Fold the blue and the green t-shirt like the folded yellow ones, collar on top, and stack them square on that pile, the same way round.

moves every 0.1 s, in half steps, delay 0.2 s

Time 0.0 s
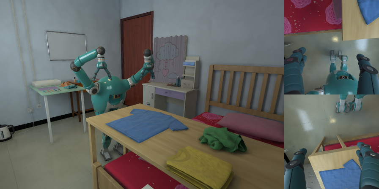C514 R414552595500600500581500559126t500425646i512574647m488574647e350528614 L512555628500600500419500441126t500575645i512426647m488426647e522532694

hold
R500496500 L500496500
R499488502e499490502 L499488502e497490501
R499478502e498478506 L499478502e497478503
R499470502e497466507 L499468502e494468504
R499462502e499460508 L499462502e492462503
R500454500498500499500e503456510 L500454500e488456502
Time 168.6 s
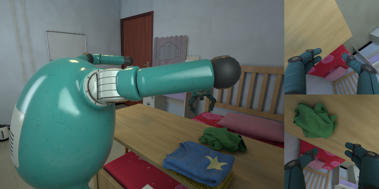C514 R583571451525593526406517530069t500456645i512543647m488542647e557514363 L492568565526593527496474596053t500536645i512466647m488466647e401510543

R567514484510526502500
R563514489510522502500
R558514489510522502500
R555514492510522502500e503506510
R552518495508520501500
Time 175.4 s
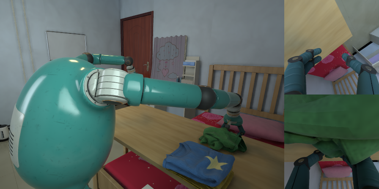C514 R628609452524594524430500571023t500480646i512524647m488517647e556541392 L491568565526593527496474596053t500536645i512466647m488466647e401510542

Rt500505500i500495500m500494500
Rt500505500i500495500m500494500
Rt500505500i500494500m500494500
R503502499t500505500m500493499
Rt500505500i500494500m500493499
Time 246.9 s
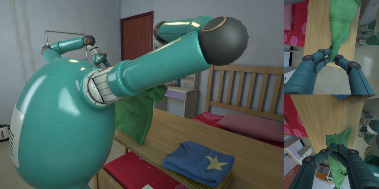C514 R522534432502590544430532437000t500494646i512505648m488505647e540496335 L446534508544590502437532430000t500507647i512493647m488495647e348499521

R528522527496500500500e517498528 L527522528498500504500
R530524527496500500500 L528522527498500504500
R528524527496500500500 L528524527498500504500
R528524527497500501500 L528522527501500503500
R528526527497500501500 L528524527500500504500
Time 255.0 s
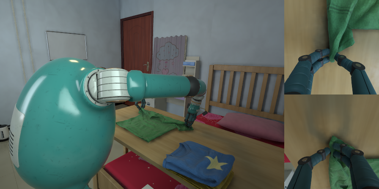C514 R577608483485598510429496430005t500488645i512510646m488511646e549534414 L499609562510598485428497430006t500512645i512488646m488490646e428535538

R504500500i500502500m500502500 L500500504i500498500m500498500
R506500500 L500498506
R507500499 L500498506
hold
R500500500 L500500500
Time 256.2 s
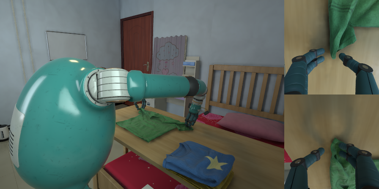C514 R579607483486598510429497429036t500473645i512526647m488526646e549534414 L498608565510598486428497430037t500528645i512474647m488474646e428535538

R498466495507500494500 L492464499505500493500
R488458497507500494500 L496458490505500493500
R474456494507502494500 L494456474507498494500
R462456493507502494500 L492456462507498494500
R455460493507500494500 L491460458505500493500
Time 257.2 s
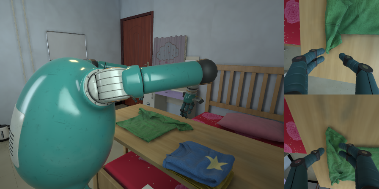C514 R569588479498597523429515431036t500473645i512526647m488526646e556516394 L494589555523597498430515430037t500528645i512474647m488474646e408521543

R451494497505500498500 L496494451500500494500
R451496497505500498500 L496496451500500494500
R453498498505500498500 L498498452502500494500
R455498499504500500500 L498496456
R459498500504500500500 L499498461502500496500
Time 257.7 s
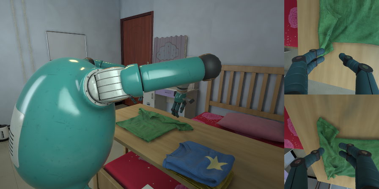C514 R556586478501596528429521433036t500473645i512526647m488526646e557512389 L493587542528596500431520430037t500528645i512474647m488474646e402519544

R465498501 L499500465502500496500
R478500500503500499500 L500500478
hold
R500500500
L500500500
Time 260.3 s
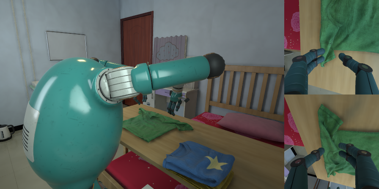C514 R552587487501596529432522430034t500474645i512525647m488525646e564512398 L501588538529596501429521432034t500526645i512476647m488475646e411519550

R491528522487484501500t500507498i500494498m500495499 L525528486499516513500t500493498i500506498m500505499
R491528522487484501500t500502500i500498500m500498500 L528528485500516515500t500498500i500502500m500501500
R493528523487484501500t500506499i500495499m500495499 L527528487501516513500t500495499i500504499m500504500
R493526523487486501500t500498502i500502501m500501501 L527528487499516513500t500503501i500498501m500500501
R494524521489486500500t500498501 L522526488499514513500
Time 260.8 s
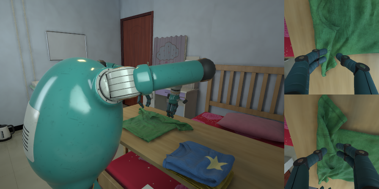C514 R550595492497599517443512419021t500481644i512518646m488519646e561517411 L508595534516599497418512443021t500519644i512482646m488480646e425524548

R495522517489488500500 L520522489500512511500t500503501
R495518513492490499500 L516516492501510507500
R496510509496494500500i500501500 L510510496500506504500i500499500
R498504504
hold
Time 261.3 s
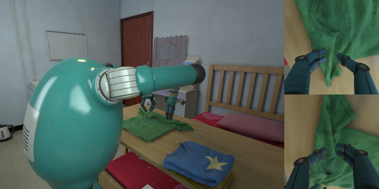C514 R548601497495600506453503412024t500479646i512520647m488520647e556522422 L514602531505600495411503454024t500521646i512480647m488480647e437528544

hold
R497504501501498498500 L501506498500502500500
R497510503 L502512496
R493516506499496497500 L502516496503504499500
R493516506499494497500 L503516497
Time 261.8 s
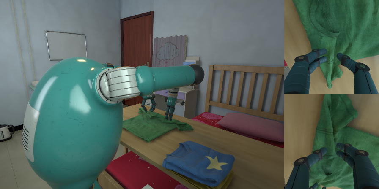C514 R548602498495600505454502411024t500479646i512520647m488520647e556523423 L514603531505600495410502456025t500522646i512480647m488480647e438529543

R493516506501494498500e494502510 L503516497503504499500
R493516506502496496500 L502516496502504501500
R493514506502496496500 L502514496502504501500
R494514504501496498500 L501514498
hold
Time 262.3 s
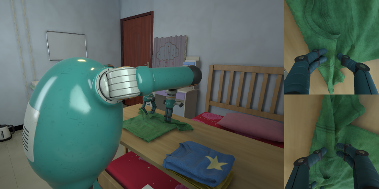C514 R546606499497600505458503409024t500479646i512520647m488520647e554524426 L515607530505600497409503459025t500522646i512480647m488480647e440531543

R499502502 L500502500
hold
R500500500
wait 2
R500502500 L500502500
R500504500 L500504500
R500504500
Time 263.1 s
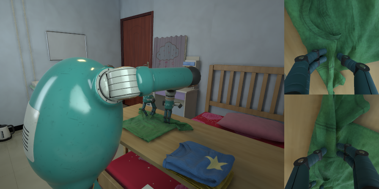C514 R545608500498600505460504408024t500479646i512520647m488520647e554526426 L515609530505600497409503460025t500522646i512480647m488480647e440532542

L500502500
R500502500 L500504500
R500504500
R500504500 L500502500
L502502501
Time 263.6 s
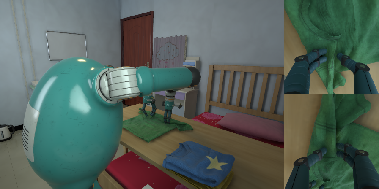C514 R545609500498600505460504408024t500479646i512520647m488520647e554526427 L515610530505600497409503460025t500522646i512480647m488480647e440532542

R500502500
L500502500
R500502500
hold
Lm500499500
Rt500504500i500496500m500495500 Lt500495500i500504500m500504500
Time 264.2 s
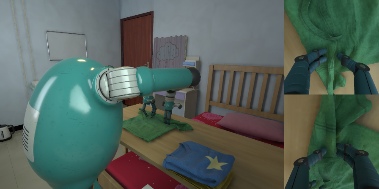C514 R545609500498600505460504408024t500479646i512520647m488520647e554527427 L515610530505600497409503460025t500522646i512480647m488480647e440533542

Rt500505500i500495500m500494500 Li500505500m500505500
R501500503t500505500i500495500 L502500501t500495500i500505500m500505500
Rt500505500i500495500m500494500 L504500502t500495500i500505500m500506500
R501500503t500505500i500495500m500494500 Lt500495500i500505500m500506500
R501498503t500505500i500495500m500494500 L502500501t500495500i500505500
R501498503t500505500i500494500m500494500 L502500501t500495500i500505500m500506500
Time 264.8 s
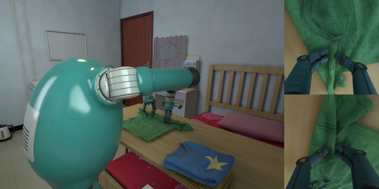C514 R546609500498600505460504408014t500484646i512516647m488514647e554527427 L516610530505600497409503460015t500516646i512484647m488484647e441533542

R500500504t500505500i500494500m500494500 L504500502t500495500i500506500m500506500
Rt500505500i500494500m500493500 Lt500494500i500506500m500506500
Rt500506500i500494500m500493499 Lt500494500i500506500m500506500
Rt500506500i500494500m500493499 Lt500494500i500506500m500507500
Rt500502499i500493499 Lt500494499i500506499m500507499
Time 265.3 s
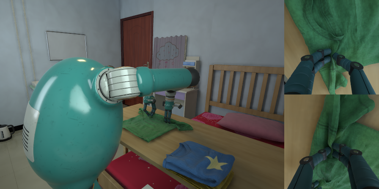C514 R546609501498600505460504408002t500490646i512509647m488508648e553527428 L516610530505600497409503460002t500510646i512491647m488491647e441533542

Rt500507497i500495498m500493497 Lt500495498i500504498m500505498
Rt500513494i500490495m500488495 L500502500t500488494i500509496m500510495
Rt500519491i500487493m500485492 Lt500483491i500513494m500515493
Rt500520490i500486493m500484492 Lt500481490i500515493m500516492
hold
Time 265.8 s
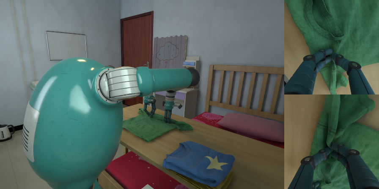C514 R546609501498600505460504408000t500491647i512505647m488505648e553527427 L516610530505600497409503460000t500507647i512494648m488494648e441533542

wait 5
R499500502
hold
hold
hold
hold
R501494503 L502494501503500499500
R503488503500502500500 L503488503503498499500
R507484505501504498500 L507484505501496498500
R507484505503504499500 L507482505501496498500
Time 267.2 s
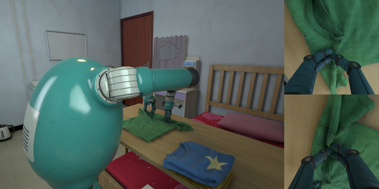C514 R546609501498600505460504408000t500492646i512505647m488504648e553527428 L516610530505600498409504460000t500506646i512495647m488494648e441532542

R508482507503504499500 L508482507502496496500
R510482508501504498500 L510482508503496497500
R509484510501506498500 L510482508503494499500
R509486510503506499500 L511484509501494498500
R513486512503506499500 L513486512499494497500
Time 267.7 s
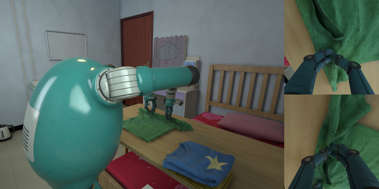C514 R548604503500600507457506410000t500492646i512505647m488504648e553524428 L518605532507600500410507456000t500506646i512495647m488494648e441530542

R514486512503506499500 L512486513501494498500
R514488514502506501500 L512488513501494498500
R515490515502508501500 L514490514502494496500
R514492512503506499500 L514492512500494496500
R514492512503506499500 L514492512499494497500
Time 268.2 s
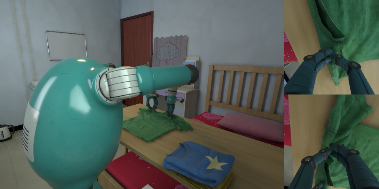C514 R551600506501600509452508413000t500492646i512505647m488504648e552524429 L521601535509600501413508452000t500506646i512495647m488494648e443529541

R514492512503506499500 L513494512501494498500
R511496509502504501500 L511496511
R507498505 L507498505500498500500
R501500503
hold
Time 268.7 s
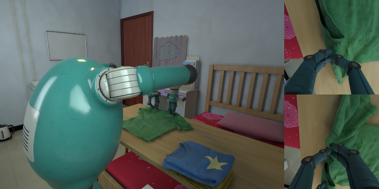C514 R555598510501599511447510416000t500492646i512505647m488504648e551524431 L525599539511599502416511447000t500506646i512495647m488494648e444528540

hold
hold
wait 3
R505502504501504498500 L504500506500496500500
R511502509501506498500 L510502513500494500500
R514502512502508501500 L514502514501492498500
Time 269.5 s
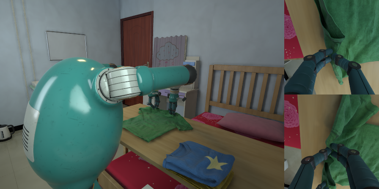C514 R555598510501599511447510416000t500492646i512505647m488504648e551524431 L525599539511599501416510446000t500506646i512495647m488494648e445529540

R516504513502508501500 L514504514501492498500
R515506515500510500500 L515506517498490499500
R515508515500510500500 L515508517498490499500
R517508516503510499500 L517508518501490498500
R519510516503512499500 L518508518501488498500
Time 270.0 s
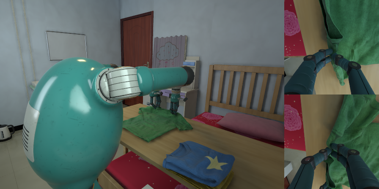C514 R559599513502599511441510420000t500492646i512505647m488504648e549526434 L529600543512599502421511440000t500506646i512495647m488494648e448530538

R518510518503512499500 L518510518501488498500
R519512516503512499500 L517514518501488498500
R517514516503514499500 L517516518499488497500
R515516515502514501500 L515518517499486497500
R515518515502512501500 L514518514501486498500
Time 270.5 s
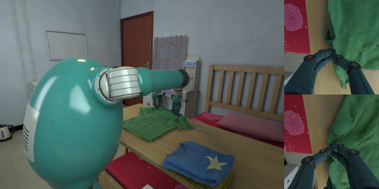C514 R564602518503599513432512427000t500492646i512505647m488504648e544530439 L534602548513599503428512432000t500506646i512495647m488494648e452533535

R514518512500512500500 L514516514501488498500
R513516510500510500500 L513516512500490500500
R511514509502508501500 L509516510500492500500
R510514506503508499500 L507514509500492500500
R507512505501508498500 L505512509498492499500
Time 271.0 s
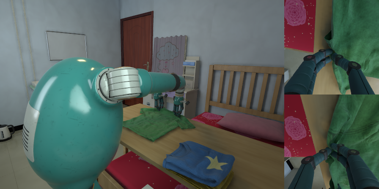C514 R568606521504599513424512436000t500492646i512505647m488504648e536536446 L537607552514599504436512424000t500506646i512495647m488494648e458536530

R504508502 L502508505
R500504500500502500500 L501504503
hold
hold
hold
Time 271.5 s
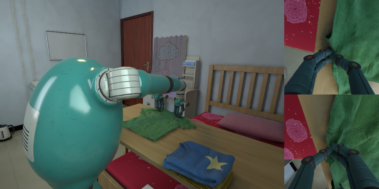C514 R569609522505599514421512440000t500492646i512504647m488504648e530539450 L538610553514599504440511421000t500506646i512495647m488494648e461538527

hold
R501498503t500515492i500490495m500488494 Lt500485492i500511494m500513494
R505498504503500499500t500504496i500501498m500500497 L501498503503500499500t500498496i500500497m500501497
R504500506t500490499i500513500m500513499 L503498503503500497500t500512499i500488499m500489499
R505500504501500498500t500485500i500517500m500517500e503498499 L503498503503500497500t500517500i500483500m500484499
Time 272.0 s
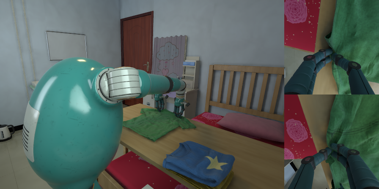C514 R569609523505599514421513440000t500492646i512505647m488504648e529539450 L539610553514599504440512421000t500506646i512495647m488494648e461539527

R503500503501500498500t500483500i500518500m500518500e508496497 L501500503503500497500t500518501i500482501m500483500e495492507
R506498502502500496500t500490500i500510500m500511500e509494493 L504498502t500510500i500490500m500490500
R504496506503500497500t500497500m500504500e509494493 L504494502502500496500t500503500m500496500
R503500503503500499500e509496493 L502500501502500496500
R503502503503500499500e511496494 L500502504503500497500i500501500
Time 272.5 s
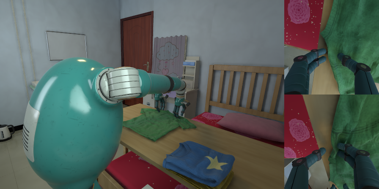C514 R570608524507598516421516440029t500476645i512522646m488522647e530539450 L540609554516598507440516421029t500524645i512478646m488478646e459537529

R505496504503500497500i500499500e512492492 L502496505
R501498503e510496491 L502498501503500499500
R504498502501500498500e509498493 L502500501503500497500
Re506498496
R501498503e499496497
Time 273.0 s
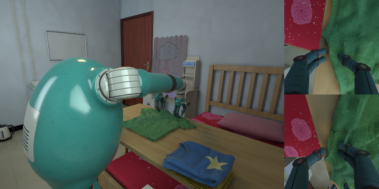C514 R571608525509598518421518441028t500477646i512522646m488522647e533537448 L540609555519598509441519422028t500523646i512478646m488478646e458537530

Re498498499
Re499500497 L500500500
Re499500497
Re499500497
Re499500497
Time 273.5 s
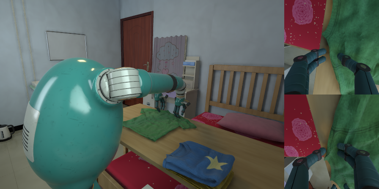C514 R571608525509598519422519441028t500477646i512522646m488522647e534537448 L540609555519598510441520422028t500523646i512478646m488478646e457537531

Re499500497
Re499500497
Re499500497
R502500501 L502500501
R509500506504500495500 L507500509504500495500
R514500512511500489500 L515498517508500490500
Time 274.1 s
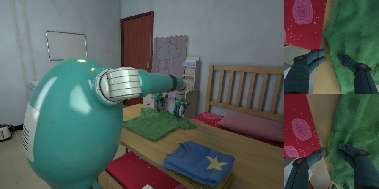C514 R571608525509598519422519441028t500477646i512522646m488522647e534537448 L540609555519598510441520422028t500523646i512478646m488478646e457537531

R521496511514500486500 L515496521511498489500
R519492508513500488500 L514494519511500489500
R514486502512502492500 L505486515510504491500
R510478497510506497500 L498478510507506492500
R512466492506508500500 L494464510506510496500
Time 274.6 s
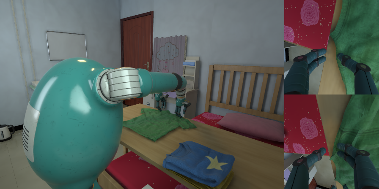C514 R576607527518595527424531443028t500477646i512522646m488522647e540534443 L543608560526595517443530423028t500523646i512478646m488478646e456537532

R513456488506510502500 L491456511505512498500
R514458486505512504500 L488458513504514500500
R513466484502514505500e513470484 L487466512501516503500
R510470480499516508500e510472487 L483470510500518506500
R510470476497518512500e511476485 L477470508499520508500
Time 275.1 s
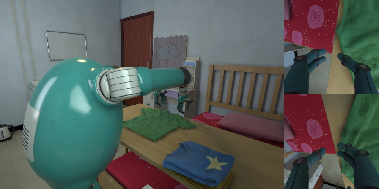C514 R579598525520593532419534452028t500477646i512522646m488522647e547527437 L542598563532593520437536431028t500523646i512478646m488478646e450531537

R506472470497518512500e514478482 L472472506501520509500
R503474467497518512500 L470474501501520509500
R500474463497518512500 L466474499499520508500
R498480458495518511500 L462480497498520510500
R494482457496518509500 L458480496499520508500
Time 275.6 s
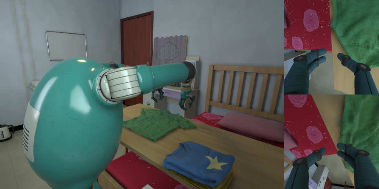C514 R581590518516595527410526466028t500477646i512522646m488522647e550520432 L535590564528595515423532444028t500523646i512478646m488478646e445527540

R492484456496516509500 L457482493499520508500e465478516
R490486455498516510500 L456486491499518508500
R490488455498516510500 L456488491499516508500
R490492455496514509500 L458492492500514506500
R490496457496512509500e512480466 L458496492500514506500
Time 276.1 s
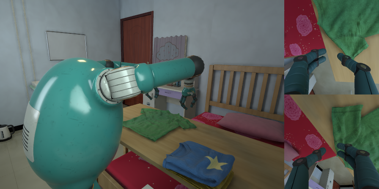C514 R579585506512597522403516480028t500477646i512522646m488522647e556514422 L524585563523597509412525459028t500523646i512478646m488478646e436522545

R491498459499512508500 L461498490500514506500
R493498465498510506500 L467498491500512506500
R496498479498506504500 L481498494
R499500493
hold
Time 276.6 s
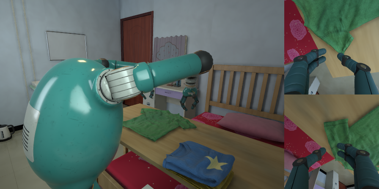C514 R577583495507598519401509492028t500477646i512522646m488522647e559509412 L513584560519598506406520471028t500523646i512478646m488478646e427520548

L500500500
hold
hold
R501502498499502502500t500502499i500499500m500498499 L498498484499504502500t500498499m500501500
R502502494499506502500t500506498i500496499m500495498 L495498465501510503500t500494498i500503499m500504499
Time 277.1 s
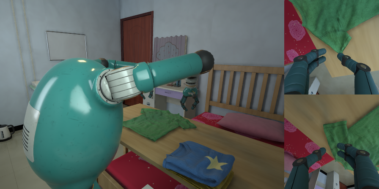C514 R577583494506598519401508493028t500477646i512522646m488522647e560509411 L512584560518598506406519472028t500523646i512478646m488478646e426520548

R502500494499508502500t500502500i500499500m500498500 L494496457501512503500t500498499i500501500m500501500
R505500493497508501500t500506499i500496499m500495499 L493496454500512504500t500495499i500504499m500504499
R504502495497508501500t500498501i500501501m500502501 L492498451500512504500t500502501i500498501m500499501e503488497
R502502494499508502500t500499501m500501501 L493498448500512504500t500498500i500501500m500502500
R503502493499508502500m500502501 L494496446500514504500t500503501i500499501m500499501
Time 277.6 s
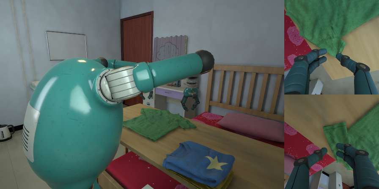C514 R578584492506598517400506498020t500481645i512519646m488518646e560509411 L510583550516599505403516481022t500519644i512480646m488480646e426519548

R504506491497510503500 L494500441500514506500
R505504493497510503500 L495498439501516507500m500499500
R503504493497510501500 L497498438501516507500
R503504493499512502500 L496500436500516506500
R503504493498512504500 L497498434500516504500
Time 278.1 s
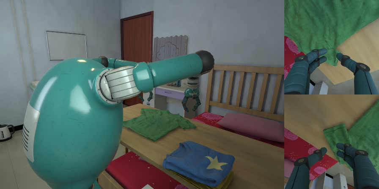C514 R578585491505599515400504507024t500479646i512520647m488520647e560509411 L508583534511599504401511494025t500521645i512479647m488480647e428516547

R503504493497512503500 L498498432500518504500e529490488
R502504494497512503500 L498500430501518507500
R502506494498512504500 L501500429501518507500
R500506494498512504500 L501500429500518506500
R500506494497514503500 L502500427500520506500
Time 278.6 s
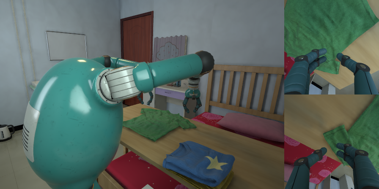C514 R579586489504599512402502518024t500479646i512520647m488520647e560510411 L508583515506600504401506511025t500522645i512479647m488480646e435514544

R500506494495516502500 L504502426498522504500
R500508494495516502500 L506504422497522501500
R500508496497518501500 L508506423499522502500
R500508496497518503500 L508508423499522502500e547500470
R500508494495518502500e496498509 L508510423497522501500e546500467
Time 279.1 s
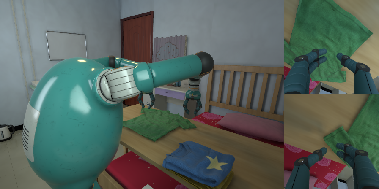C514 R579588487503600508405500532024t500479646i512520647m488520647e560511412 L509583495503600503405502530025t500522645i512479647m488480646e446515539

R500510496495518502500e495498511 L509512426497522503500
R499508497497516501500e497500507 L510512428499522502500
R498512495497516503500 L513514432499520502500
R500510496497516503500 L514514434499520502500
R498514495495516502500 L512518438497520501500
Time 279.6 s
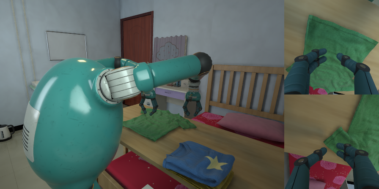C514 R579590485502600504412500547024t500479646i512520647m488520647e559511414 L511586474502600502413501549025t500522645i512479647m488480646e459516530

R497514497495514502500 L512518444497518501500
R497514497497514501500 L512518451499516502500
R499516497497514501500 L510518454500516500500
R499518497499514502500 L511524457500512500500
R497522497500512500500 L513530464500508500500
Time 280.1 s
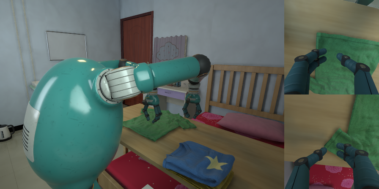C514 R578594484500600500420500560024t500479646i512520647m488520647e559513416 L515591459500600500423499564025t500522645i512479647m488480646e469520519

R497524497500512500500 L511534468498508499500
R496526498500512500500 L510538470498508499500
R496526498500510500500 L509538473500506500500
R497524497500508500500 L509532478500506500500
R499514497 L505520487
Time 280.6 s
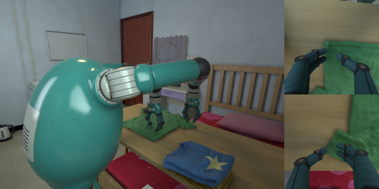C514 R578600484500600500427500569024t500479646i512520647m488520647e559516416 L518600449500600500429500570025t500522645i512479647m488480646e475526511

R500504500
hold
hold
R502506501e498496506 L502506501
R501512503500502500500e497500507 L504512500e502500496
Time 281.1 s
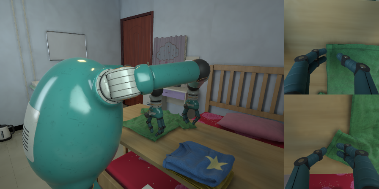C514 R578603483500600500429500571024t500479646i512520647m488520647e559518416 L518604447500600500430500571025t500522645i512479647m488480646e477529507

R502514505 L504516502
R502514505 L504514502
R501520503 L504518502
R503518503501500498500 L504518502
R505514504 L504516502
